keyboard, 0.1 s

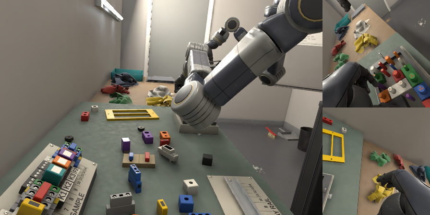R 205 105 1132, 0 100 0, -94 0 35, 96, tips 15 -12 123, 21 106 124, 4 106 125, -13 107 122, -28 104 102. L 125 233 914, 0 100 0, 11 0 -99, 22, tips 15 -21 124, 15 -72 125, 6 -44 74, -10 -42 64, -22 -40 58. Base. Camera 1179, 2 28 96, 100 -8 0

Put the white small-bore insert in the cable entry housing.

L> r3 s5 e1 z4 thumb 0 1 0 index 0 -2 0 ring 0 1 1
